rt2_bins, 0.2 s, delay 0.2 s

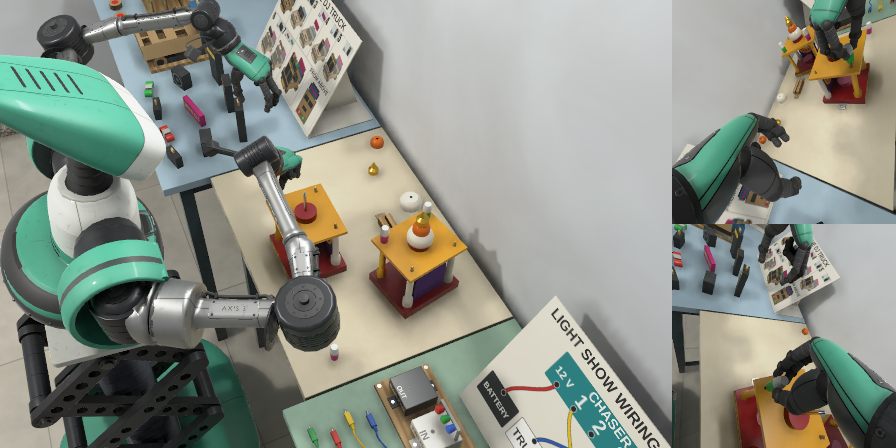R 396 55 194, 0 0 -100, 64 77 0, 11, tips 14 31 124, 25 57 126, 6 56 125, -10 43 56, -22 42 51. L 437 302 222, 0 0 -100, -71 71 0, 54, tips 15 -12 124, 24 -81 126, 6 -81 125, -10 -40 66, -22 -39 60. Base. Camera 126 -907 1265, 25 59 -77, 92 -39 0

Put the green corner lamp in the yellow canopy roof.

0 128 129 126 128 128 128 255 128 128 128 128 128 128 128 128 128 128 128 128 128 128 128 128 128 128 128 128 128 111 128 128 128 128 128 128 128 128 128 128 128 128 128 128 128 128 128 128
